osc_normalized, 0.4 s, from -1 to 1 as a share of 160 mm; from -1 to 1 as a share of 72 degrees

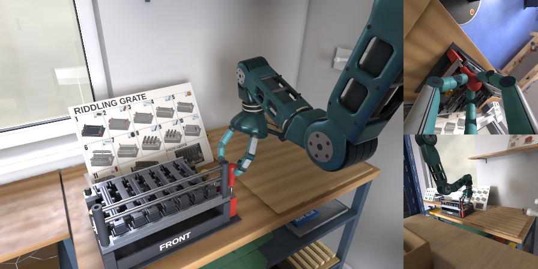R 357 141 157, -35 43 -83, -46 70 55, 24, tips 0 -15 150, 20 12 152, -19 11 153. Base. Camera -205 324 562, 87 -15 -46, -18 -98 -1

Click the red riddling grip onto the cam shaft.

[0.007, 0.000, -0.060, -0.007, -0.001, -0.004, 0.88, 0.000, -0.007, 0.006, 0.000, 0.006, 0.000, 0.000, 0.000, 0.000, 0.000, 0.000, 0.000]
